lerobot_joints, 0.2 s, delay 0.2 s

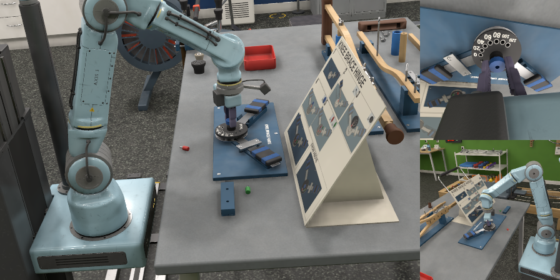R joints -12 10 5 117 -18 63 161, 429 114 860, -1 0 -100, -34 94 1, 23. Torso joints 309. Base. Camera 447 -1239 1527, -5 88 -47, 100 1 -9
{"j1.pos": -12.1, "j2.pos": 9.6, "j3.pos": 5.4, "j4.pos": 117.0, "j5.pos": -17.7, "j6.pos": 63.2, "j7.pos": 160.8, "grip.pos": 32, "t1.pos": 308.7, "forward.pos": 0.0, "left.pos": 0.0, "turn_left.pos": 0.0}

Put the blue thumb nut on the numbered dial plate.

{"j1.pos": -11.4, "j2.pos": 9.6, "j3.pos": 5.7, "j4.pos": 116.7, "j5.pos": -18.0, "j6.pos": 63.5, "j7.pos": 155.9, "grip.pos": 48, "t1.pos": 308.7, "forward.pos": 0.0, "left.pos": 0.1, "turn_left.pos": 0.0}
